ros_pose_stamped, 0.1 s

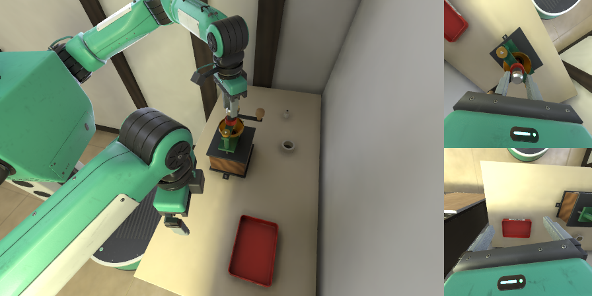R 579 -220 1066, 0 0 -100, 0 100 0, 110. L 655 80 1059, -1 0 -100, -49 87 0, 36. Base. Camera 688 -379 1474, -9 60 -80, 100 7 -6
right_pose: {position: {x: 0.5786, y: -0.2196, z: 1.0661}, orientation: {x: 0.000, y: -1.000, z: -0.001, w: 0.001}}
right_gripper: {position: 0.1100}
left_pose: {position: {x: 0.6553, y: 0.0799, z: 1.0592}, orientation: {x: 0.255, y: -0.967, z: -0.001, w: 0.003}}
left_gripper: {position: 0.0356}
base: {forward: 0.0000, left: 0.0000, turn_left: 0.000}

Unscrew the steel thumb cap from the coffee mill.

right_pose: {position: {x: 0.5788, y: -0.2196, z: 1.0664}, orientation: {x: 0.000, y: -1.000, z: 0.000, w: 0.000}}
left_pose: {position: {x: 0.6554, y: 0.0799, z: 1.0593}, orientation: {x: -0.009, y: -1.000, z: 0.002, w: 0.003}}
base: {forward: 0.0001, left: 0.0000, turn_left: 0.000}
